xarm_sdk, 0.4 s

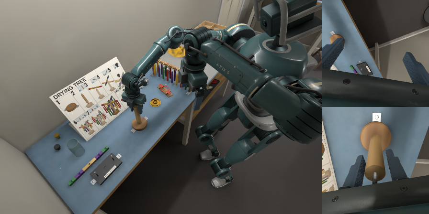R 604 -128 136, 0 -1 -100, -79 61 -1, 39. L 409 79 397, 0 0 -100, 0 100 0, 110. Base. Camera 614 477 851, -15 -63 -76, -96 27 -3
right.set_servo_cartesian([603.8, -127.5, 135.9, -179.6, -0.3, -127.6])
right.set_gripper_position(305)
left.set_servo_cartesian([409.0, 78.7, 397.3, -180.0, 0.0, -180.0])
left.set_gripper_position(850)
base.move(0.0, 0.0, 0.0)

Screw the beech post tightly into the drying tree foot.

right.set_servo_cartesian([602.9, -127.3, 135.1, -179.9, -0.3, -87.7])
right.set_gripper_position(309)
base.move(-0.2, 0.1, 0.0)
